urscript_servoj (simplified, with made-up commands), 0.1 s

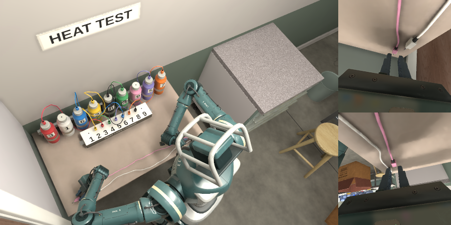R joints 85 18 -129 120 86 -94 31, 232 -203 41, -17 -65 -74, 97 -26 0, 19. L joints 84 61 -124 110 46 -90 -32, 383 441 41, 8 67 -74, -99 11 0, 19. Torso joints 403. Base. Camera 47 435 1545, 21 -41 -89, -71 -69 15
right: servoj([1.4761, 0.3087, -2.2490, 2.1006, 1.4972, -1.6480, 0.5494])
right: rq_move(212)
left: servoj([1.4732, 1.0572, -2.1597, 1.9167, 0.7966, -1.5737, -0.5586])
left: rq_move(212)
set_torso([0.403])
set_base([0.000, 0.000, 0.0000])

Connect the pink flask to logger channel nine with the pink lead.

right: servoj([1.4545, 0.3310, -2.2862, 2.0888, 1.4561, -1.6235, 0.5453])
left: servoj([1.4314, 1.0601, -2.1570, 1.8671, 0.7594, -1.5286, -0.5743])
